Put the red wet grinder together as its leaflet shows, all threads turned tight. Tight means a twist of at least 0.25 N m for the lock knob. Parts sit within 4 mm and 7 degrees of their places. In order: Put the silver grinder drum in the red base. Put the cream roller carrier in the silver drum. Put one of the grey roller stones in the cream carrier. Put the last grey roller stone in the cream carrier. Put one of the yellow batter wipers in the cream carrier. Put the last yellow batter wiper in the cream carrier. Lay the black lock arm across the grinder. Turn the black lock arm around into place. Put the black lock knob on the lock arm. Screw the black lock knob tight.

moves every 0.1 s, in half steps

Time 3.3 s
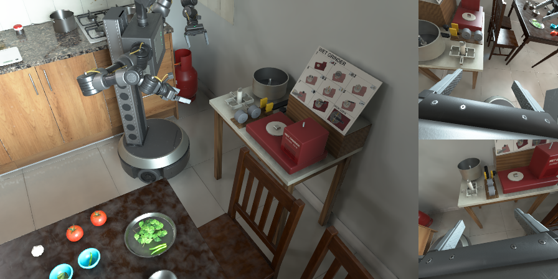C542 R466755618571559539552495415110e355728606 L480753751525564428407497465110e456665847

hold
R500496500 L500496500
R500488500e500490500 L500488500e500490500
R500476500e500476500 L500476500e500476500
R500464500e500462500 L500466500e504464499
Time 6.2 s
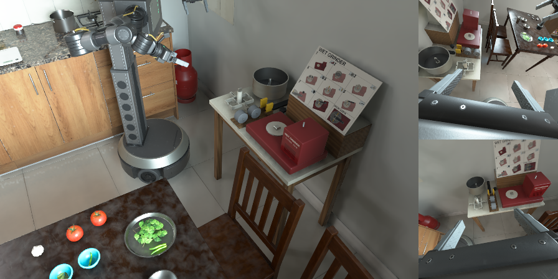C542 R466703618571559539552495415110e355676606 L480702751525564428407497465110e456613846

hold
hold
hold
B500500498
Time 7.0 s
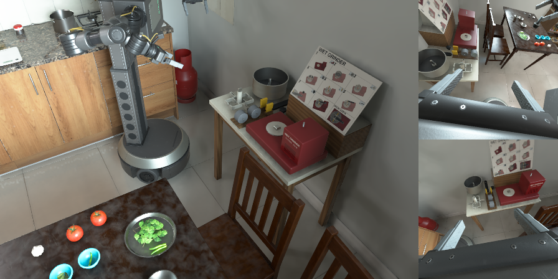C542 R458703614573559535547495412110e349676608 L480702745521564426405497470110e460613844

L499500498 B500500456
B500500449
R498498501 B500500441
R498498501 L499498498 B500500434
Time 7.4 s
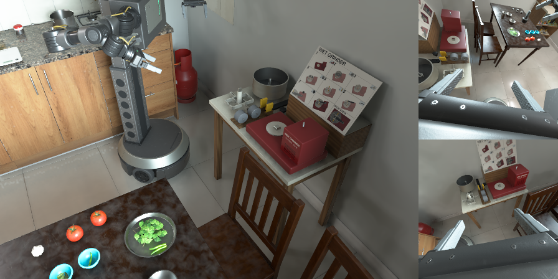C542 R439703605577559526535495407110e328676614 L478702733511564424402497483110e472614832

B500500429
B500500424
R497500499 B500500421
R498500501 B500500418
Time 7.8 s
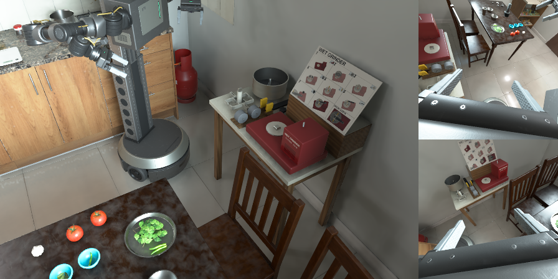C542 R400703597581559506511495401110e299676630 L469702711493564424400497507110e486613811

B500500415
B500500413
B500500415
B500500415
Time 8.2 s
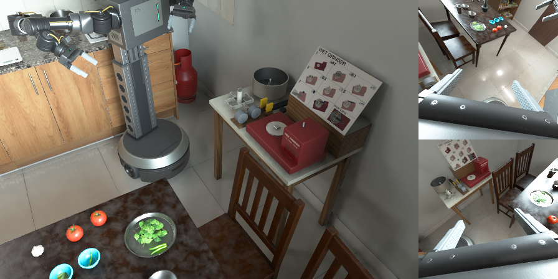C542 R360703598580559486487495401110e270676656 L455702691474564428405497532110e496613785

B500500416
B500500420
B500500424
B500500429
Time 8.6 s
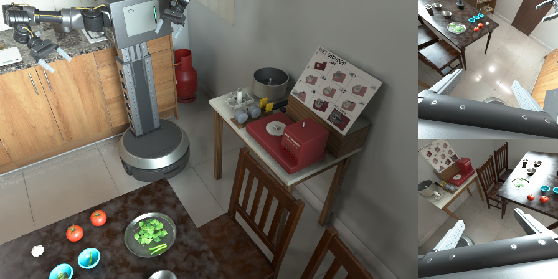C542 R325703608574559468464495407110e250676685 L439702677458564436415497552110e500613758

B500500434
B500500441
B500500449
L503500501 B500500455
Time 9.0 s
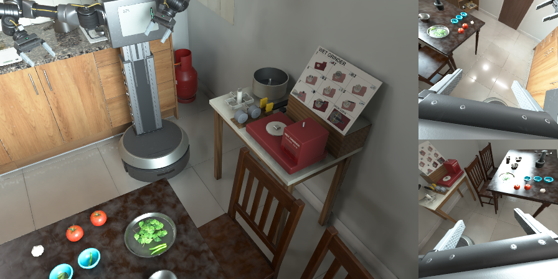C542 R301703620568559456449495414110e240676710 L425701669448564444425497566110e499613738

B500500464
R504498499 B500500473
L503500501 B500500482
R504500499 B500500491
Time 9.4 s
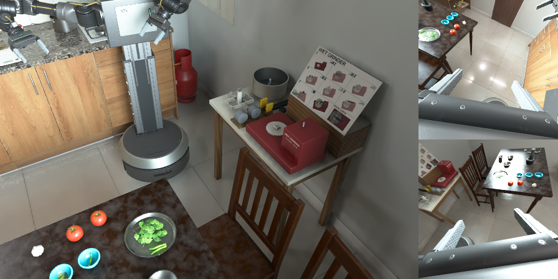C542 R292703626565559452443495418110e236676722 L419702667444564447430497571110e497613728

R504500499 B502500498
B507500501
B515500501
B522500500
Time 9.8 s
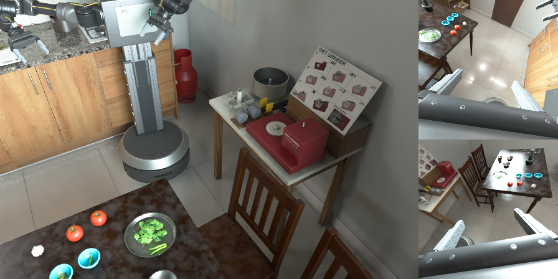C542 R293703624565559451443495418110e237676720 L420701665444564447430497571110e498613725

B529500500
B536500501
B543500501
B548500501
